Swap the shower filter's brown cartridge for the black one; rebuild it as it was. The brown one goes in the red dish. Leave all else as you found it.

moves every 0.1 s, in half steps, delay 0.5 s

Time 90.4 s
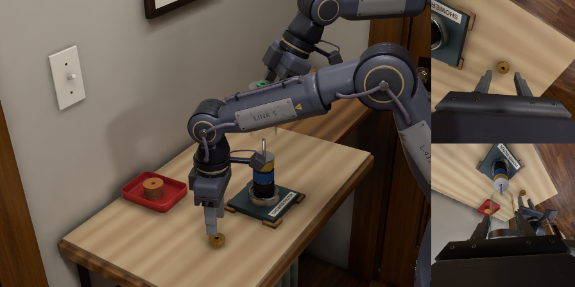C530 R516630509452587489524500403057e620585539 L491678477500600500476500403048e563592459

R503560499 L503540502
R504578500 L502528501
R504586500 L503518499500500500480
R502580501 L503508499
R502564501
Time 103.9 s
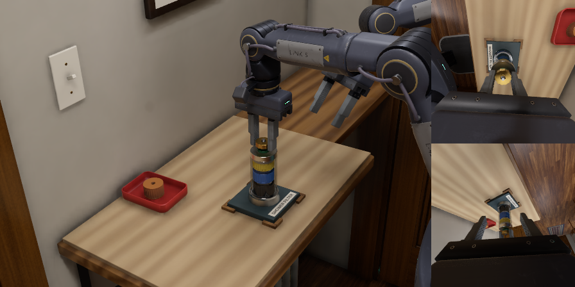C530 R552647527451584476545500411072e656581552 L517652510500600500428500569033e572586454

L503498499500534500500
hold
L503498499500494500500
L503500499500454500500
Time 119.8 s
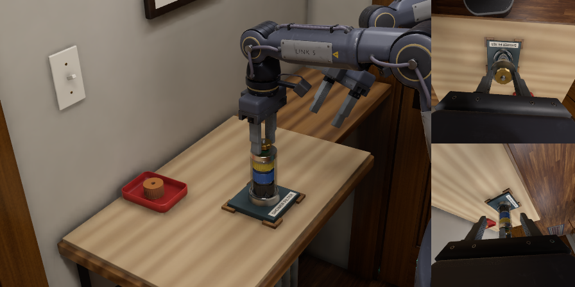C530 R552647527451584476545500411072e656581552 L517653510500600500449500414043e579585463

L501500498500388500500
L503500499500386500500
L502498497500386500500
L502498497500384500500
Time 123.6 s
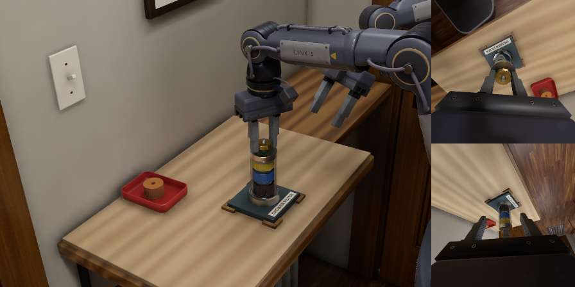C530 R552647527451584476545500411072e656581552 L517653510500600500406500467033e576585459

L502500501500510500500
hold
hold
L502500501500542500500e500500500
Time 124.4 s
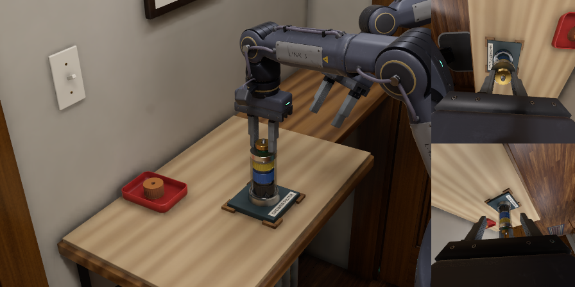C530 R552647527451584476545500411072e656581552 L517653510500600500418500557033e572586454

hold
L498500499502502501520
hold
hold
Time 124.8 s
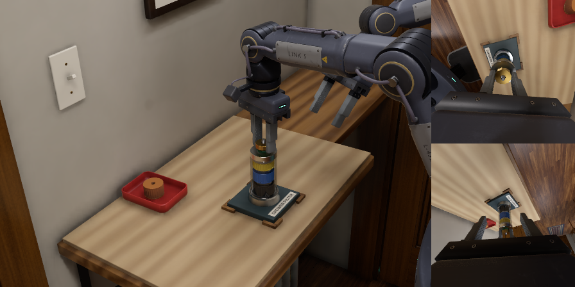C530 R552647527451584476545500411072e656581552 L518653510500600500444500583033e571586453

hold
L504498498
hold
L503486499500498500533
L501468498
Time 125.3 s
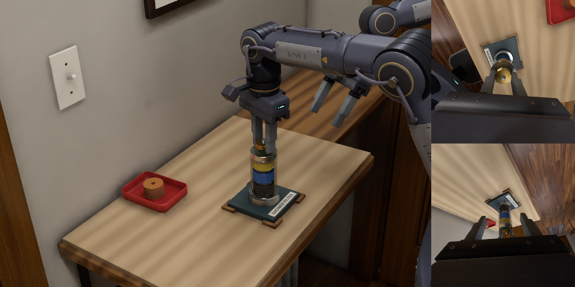C530 R552647527451584476545500411072e656581552 L518653510500600500445500584035e571586453

L504448489500500500500
L510434471
L518434448
L524448426
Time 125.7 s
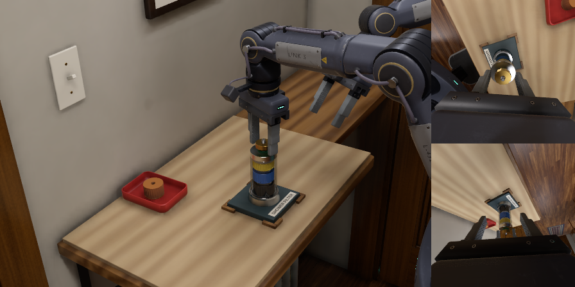C530 R552647527451584476545500411072e656581552 L517654510500600500445500584053e571586453

L525462420
L523474432
L515484458
hold
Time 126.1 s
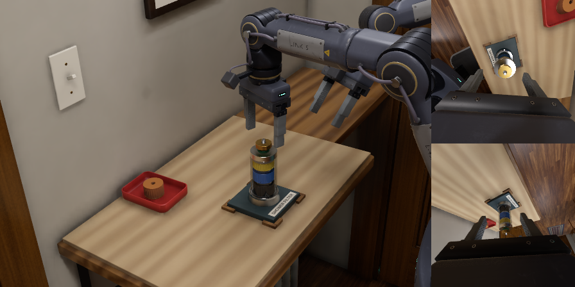C530 R552647527451584476545500411072e656581552 L518642506500600500445500583086e574584448

hold
L503498499
hold
hold
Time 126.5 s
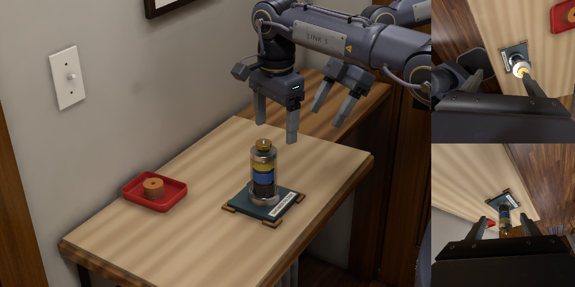C530 R552647527451584476545500411072e656581552 L523636493500600501445499583086e578581438

hold
hold
hold
hold
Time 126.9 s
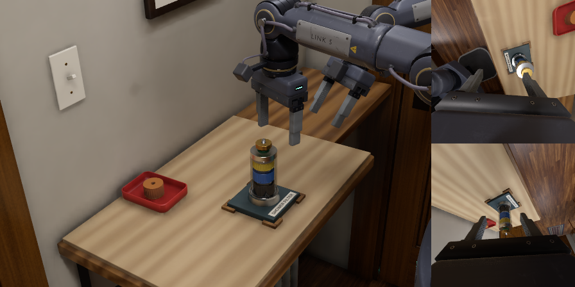C530 R552647527451584476545500411072e656581552 L523635491500600500445500583086e579581436

hold
hold
hold
hold
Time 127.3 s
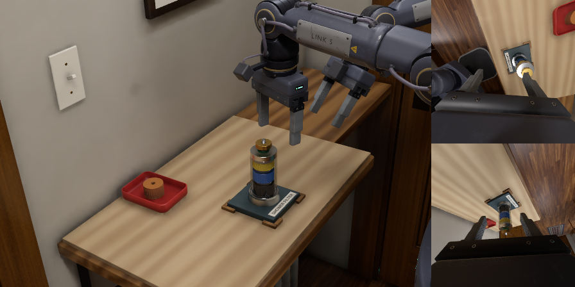C530 R552647527451584476545500411072e656581552 L523635491500600500445500583086e579581436

hold
hold
hold
hold
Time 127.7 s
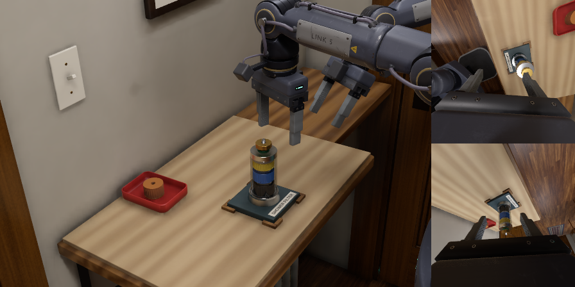C530 R552647527451584476545500411072e656581552 L523635491500600500445500583086e579581436

done
